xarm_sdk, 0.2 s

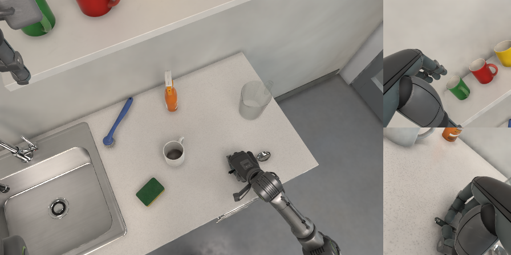R 509 -384 -3, 7 0 -100, 100 -2 7, 0, tips 21 42 128, 22 65 130, 8 53 75, -12 50 67, -26 49 61. L 639 -21 862, 33 -4 -94, -94 12 -33, 114, tips 18 13 147, 25 -124 148, 5 -124 149, -15 -125 145, -33 -123 122. Camera 326 -111 1110, 35 -17 -92, -44 -90 0
right.set_servo_cartesian([509.4, -383.6, -3.5, 176.2, -0.2, 88.9])
right.set_gripper_position(0)
right.move_thumb(20.8, 41.5, 127.6)
right.move_index(22.4, 65.4, 129.8)
right.move_middle(7.5, 52.9, 74.8)
right.move_ring(-11.8, 50.2, 67.0)
right.move_little(-26.1, 49.1, 60.5)
left.set_servo_cartesian([639.4, -21.0, 862.0, -160.7, -0.1, -97.1])
left.set_gripper_position(850)
left.move_thumb(17.9, 12.6, 147.0)
left.move_index(25.1, -124.1, 148.4)
left.move_middle(4.7, -124.5, 149.1)
left.move_ring(-14.9, -125.1, 144.7)
left.move_little(-33.4, -123.0, 122.4)

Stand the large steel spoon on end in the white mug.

right.set_servo_cartesian([508.3, -383.2, 4.3, 176.1, -4.0, 89.4])
right.move_thumb(21.3, 46.2, 126.2)
right.move_index(23.2, 60.3, 126.9)
right.move_middle(7.5, 52.8, 74.7)
right.move_ring(-12.6, 51.7, 66.5)
right.move_little(-25.8, 49.4, 60.0)
left.set_servo_cartesian([639.6, -21.1, 861.9, -160.7, -0.1, -97.1])
left.move_middle(4.8, -124.5, 149.1)
